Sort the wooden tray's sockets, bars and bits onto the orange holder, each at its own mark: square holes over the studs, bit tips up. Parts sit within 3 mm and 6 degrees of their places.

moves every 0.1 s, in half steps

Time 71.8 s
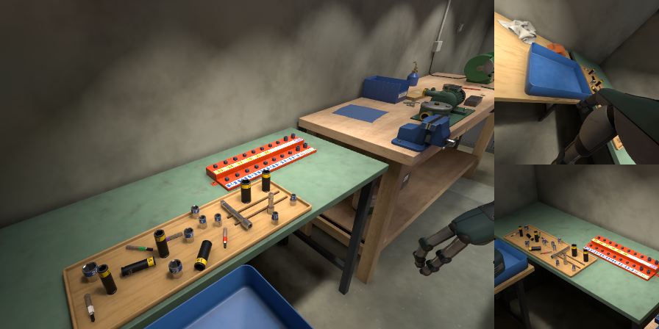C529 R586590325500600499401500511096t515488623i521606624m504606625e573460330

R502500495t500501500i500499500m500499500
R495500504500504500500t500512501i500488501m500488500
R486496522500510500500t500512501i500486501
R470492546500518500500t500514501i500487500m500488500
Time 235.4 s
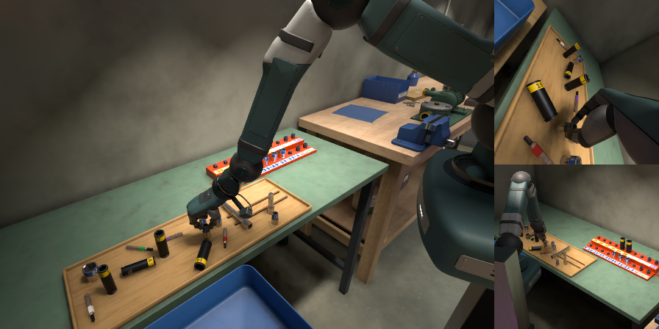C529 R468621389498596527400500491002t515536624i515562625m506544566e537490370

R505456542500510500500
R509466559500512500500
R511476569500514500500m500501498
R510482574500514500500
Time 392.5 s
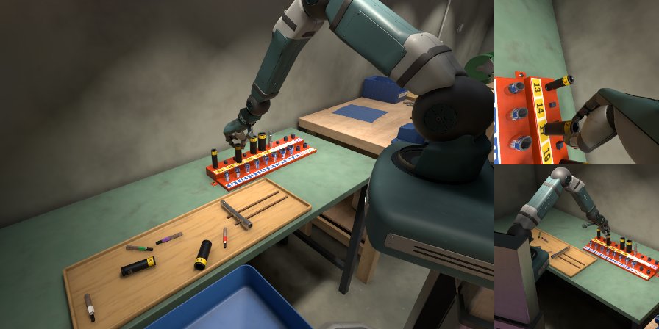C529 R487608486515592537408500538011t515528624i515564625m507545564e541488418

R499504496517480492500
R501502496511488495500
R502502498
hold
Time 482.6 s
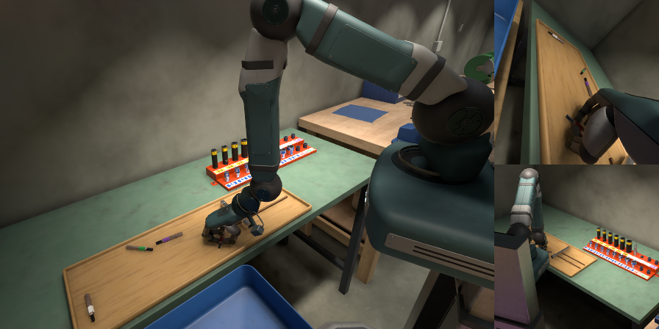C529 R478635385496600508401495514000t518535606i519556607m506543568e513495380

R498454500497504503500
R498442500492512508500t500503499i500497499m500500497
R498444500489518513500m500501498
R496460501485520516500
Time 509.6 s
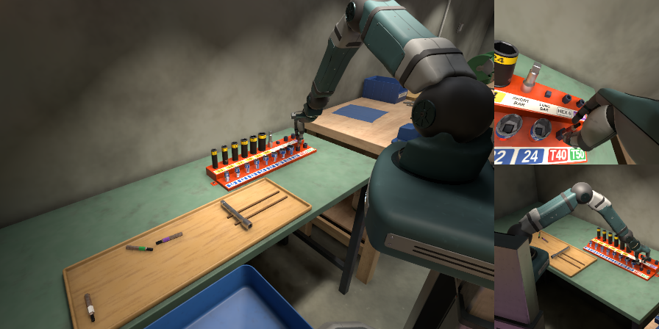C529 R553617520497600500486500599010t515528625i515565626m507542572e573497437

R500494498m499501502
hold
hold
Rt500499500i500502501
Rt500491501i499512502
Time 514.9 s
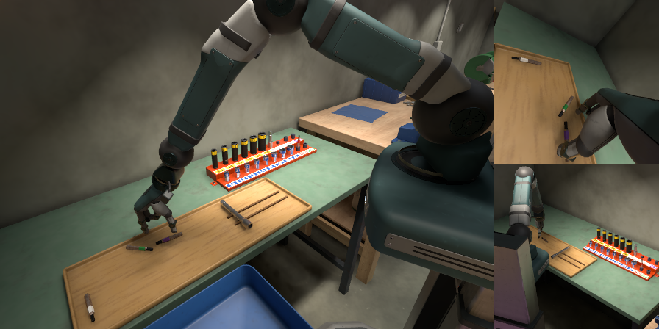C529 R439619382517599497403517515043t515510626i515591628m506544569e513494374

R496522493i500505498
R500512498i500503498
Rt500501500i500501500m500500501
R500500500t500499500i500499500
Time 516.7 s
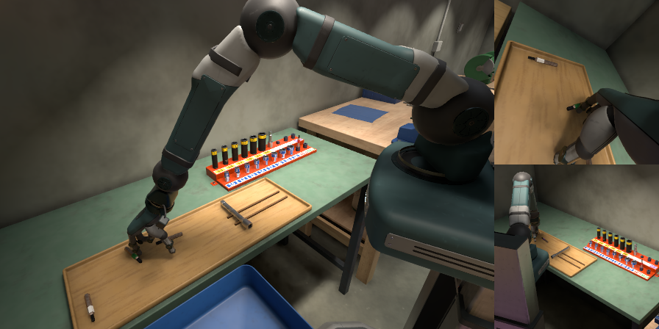C529 R436628372517599498402517509053t515500625i515594626m506543574e509501370

R467500472500494500500
R469500480
R479494490
R493488497
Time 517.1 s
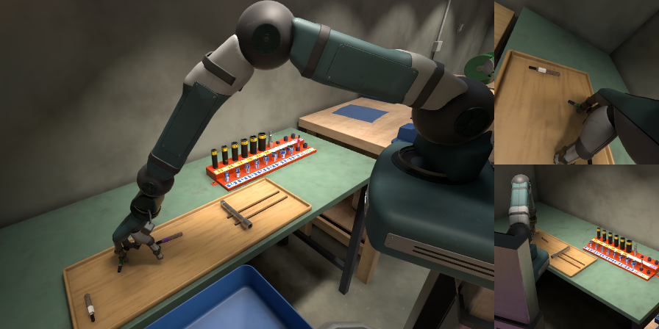C529 R430628368517598499402517506053t515500625i515594626m506543574e507505367

R500482500
R504484499
R502490500
hold
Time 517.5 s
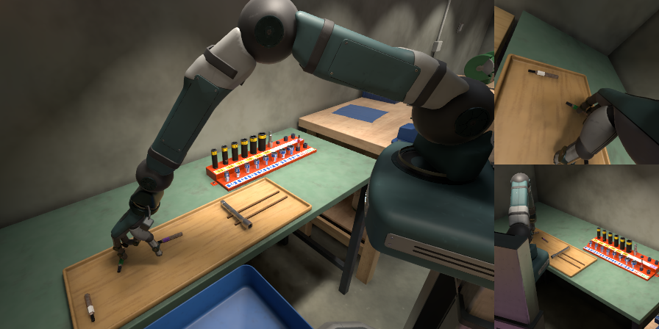C529 R430625368517599499402517506053t515500625i515594626m506543574e508502367

hold
hold
R495486505501500504500t500505498i499493495
R486474511501502506500t501509492i500489489
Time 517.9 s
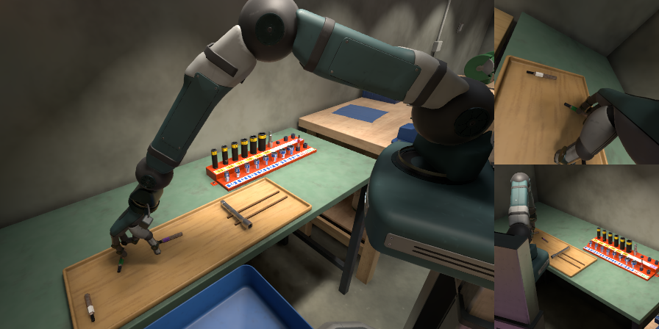C529 R429623369515599499401515507047t515503624i515588623m506543574e508502367

R476480520500502510500t500511486i501487482
R465496526502504516500t500510485i501490487
R460508531502504518500t501511489i501490493
R460516531502504518500t501512495i501490499
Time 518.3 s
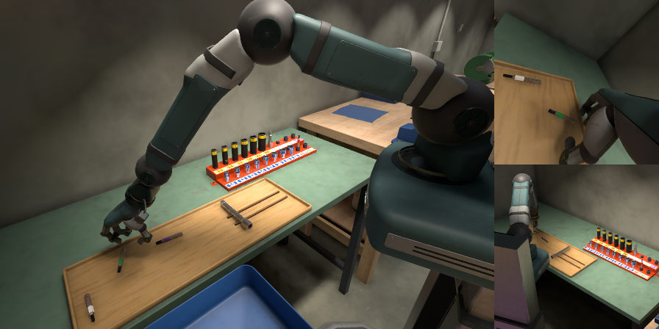C529 R421622374505600500401505509025t516518608i516573608m506543574e508503370

R462522531502504518500t501509498i501490500
R467528526502504516500t501509499i501495500
R479526517500504510500t500502499i500499499
R490520508t500498499i501498499m500500499
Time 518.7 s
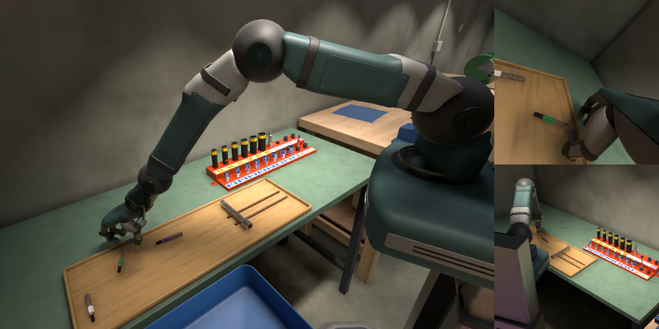C529 R415627379496600500401496512013t517527607i517567608m506543574e505511372

R497510505501500504500t501500500i500498500m500500501
R500506502t501503500m500500501
hold
Rt499501500i500498500
Rt500502499i501496499m500500498
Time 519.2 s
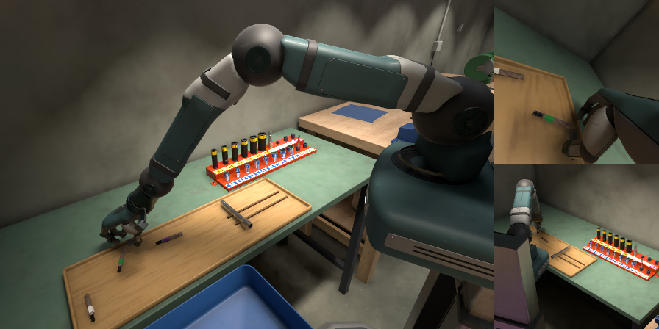C529 R415629379495600501401495512011t518528606i518565608m506543574e505512372

Rt499500500i500499500m500501500
Rt500501500i500501500
Rm500500501
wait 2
R502484500t499489501i498512500
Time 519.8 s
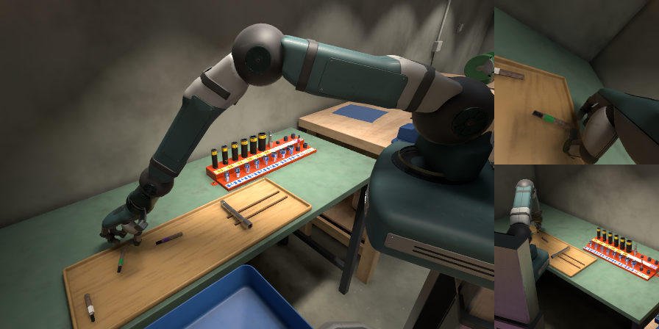C529 R415629379495600501401495512009t517529606i518564608m506543574e505512372

R504468499500500498500t497484508i497522512
R514460491499498494500t499480516i498527518
R527464484499498488500t500480515
R536474478498498484500t500485509
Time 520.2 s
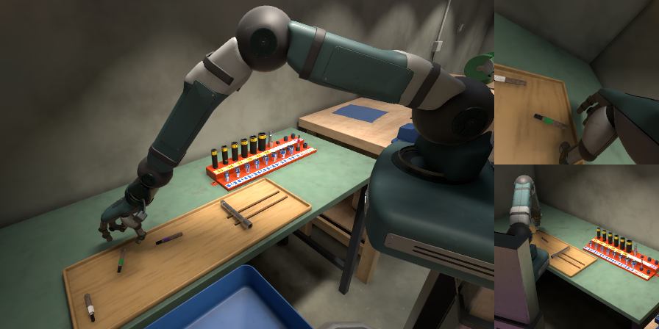C529 R418622377499600500401499511046t516507621i515593625m506543574e507505371

R542482476498496484500t500492503
R541490474498496484500
R538494475498496484500
R534502478498498484500t499500500
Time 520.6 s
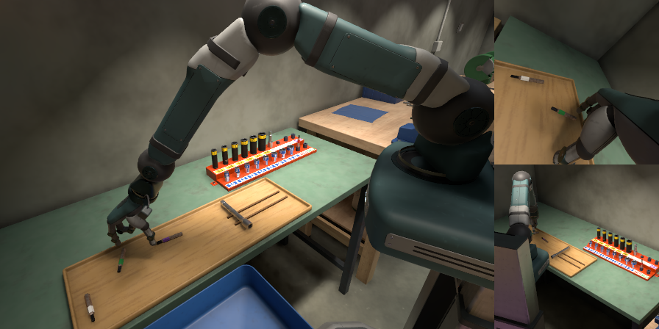C529 R427619372510599499401510508054t516500624i515594626m506543574e510499369

R531510483499498486500
R520514487
R509514494499498496500
R502510498500500498500
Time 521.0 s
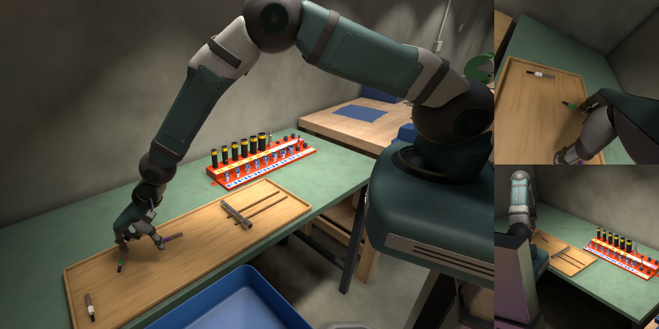C529 R431622370516599499402517507054t515500624i515594626m506543574e510499368

R500504500
hold
hold
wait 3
R500510492500498500500
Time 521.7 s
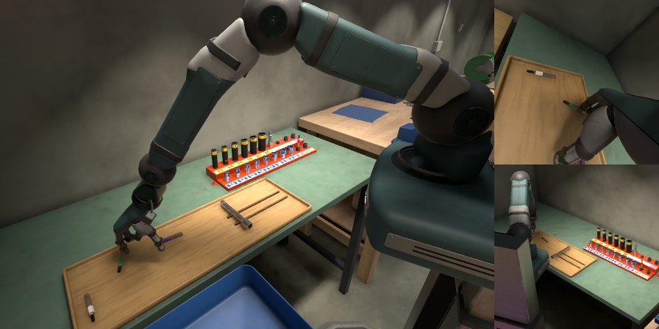C529 R431622370517599499402517507054t515500624i515594626m506543574e510499368

R498522484500496500500
R497526486
R498524492
R497518497
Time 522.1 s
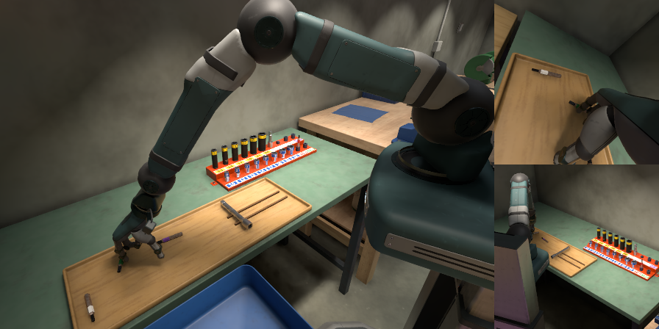C529 R431627367517599499402517506054t515500624i515594626m506543574e508503367

R491508496
R485504495500498500500
R482500494
R489492496
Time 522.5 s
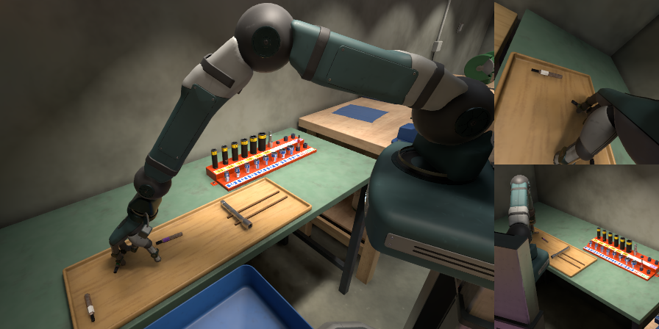C529 R428628366517599499402517505054t515500624i515594626m506543574e507506366

R500486500
R504482501
R502484500
R500492500
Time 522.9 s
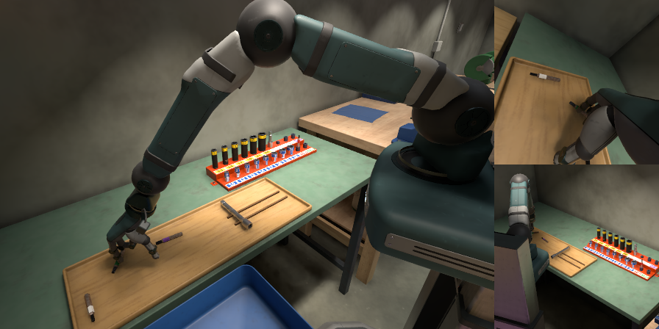C529 R428625366517599499402517505054t515500624i515594626m506543574e508503366

hold
hold
R495484505500500502500t501506498i500493495
R486474511499502506500t501510492i500490490
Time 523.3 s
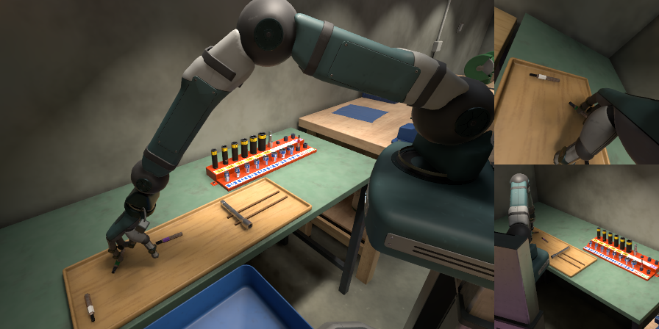C529 R428624366517599499401517505051t515501624i515591625m506543574e508503366

R474480520501504512500t500512485i500487482
R465496526502504516500t500510485i501490487
R459508530502504518500t501511490i501490493
R460516531502504518500t501512495i501490498
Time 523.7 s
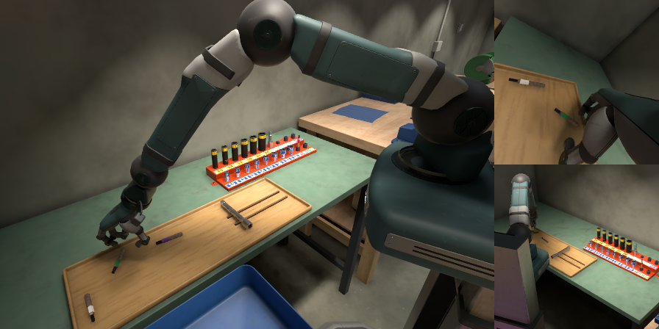C529 R420622371506600499400506508028t516516608i516575608m506543574e507504369

R462522531502504518500i501489500
R467528526502504516500t501509499i501495500
R479528517500504510500t500502500i500500499
R490522508t500497499i501498498m500500499
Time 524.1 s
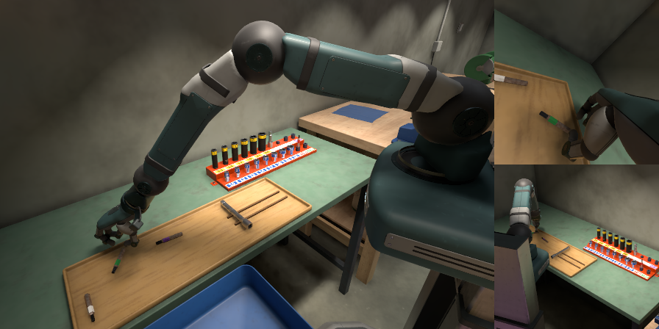C529 R413627376496600500401496511013t517527607i517567608m506543574e505512371

R497510503500500502500t500499500i500498500m500501500
Rt500502500m500500501
Ri500499501m500500501
Rt500500499i500499500
Rt500502499i500496499m500500498
Rt501500500i500499500m500500499
